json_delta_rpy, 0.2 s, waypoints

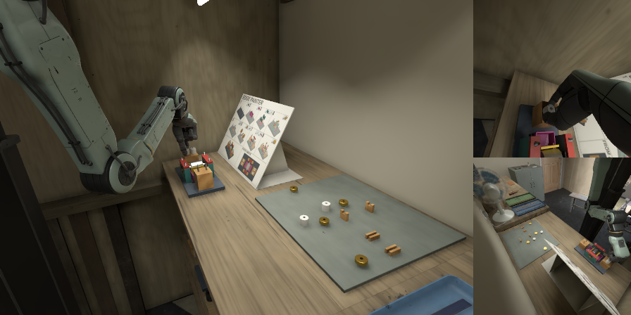R 250 530 928, 4 3 -100, 15 99 4, 7, tips 20 36 149, 22 71 150, 8 54 76, -13 52 67. Base. Camera 383 -501 1277, 6 93 -37, 99 -9 -7

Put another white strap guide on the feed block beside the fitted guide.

{"arm": {"position": {"x": 0.0, "y": 0.2, "z": -1.2}, "thumb": {"thumb_x": 0.0, "thumb_y": -1.0, "thumb_z": 0.0}, "index": {"index_x": 0.0, "index_y": -0.5, "index_z": -0.5}, "middle": {"middle_x": 0.0, "middle_y": 0.0, "middle_z": -0.1}, "ring": {"ring_x": 0.0, "ring_y": -0.7, "ring_z": 0.4}}, "base": {"forward": 0.0, "left": -0.1, "turn_left": 0.0}}
